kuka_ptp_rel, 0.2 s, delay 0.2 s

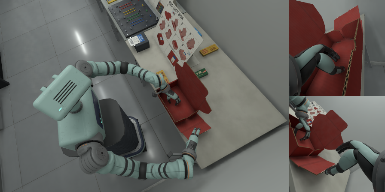R joints 35 24 24 108 97 -109 5, 537 -266 1011, 34 32 -88, 64 61 47, 66, tips 12 0 105, 17 79 105, 4 79 105. L joints 51 25 -39 94 66 -72 41, 532 -18 868, -4 -27 -96, -79 60 -13, 27, tips 13 -19 104, 18 -59 105, 4 -59 105. Torso joints 229. Base. Camera 350 -337 1859, 1 40 -92, 95 -29 -11

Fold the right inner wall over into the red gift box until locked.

L: GRIP(22.4)
L: SET_thumb({thumb_x -0.1, thumb_y -1.0, thumb_z 0.4})
